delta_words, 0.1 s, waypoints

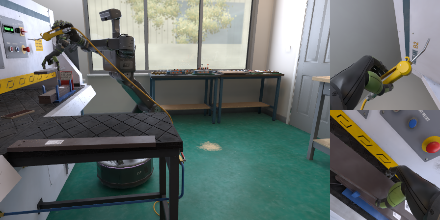R -846 120 1650, 1 100 0, -96 1 -28, 71, tips 15 4 125, 24 91 125, 6 90 125, -10 43 56, -22 41 51. L -587 -111 1244, -18 9 -98, 41 91 1, 31, tips 17 -19 125, 21 -66 127, 4 -65 125, -12 -64 122, -27 -60 109. Base. Camera 359, 0 26 97, 100 0 0

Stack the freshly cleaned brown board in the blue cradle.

R left 1 up 2 near 1 tipaway 1 close 15t502531497i499487500m500486498r500500500l501499501 L left 1 tipaway 0 close 16t497485498i500506498m499503499r500502499l500499500 B486496467
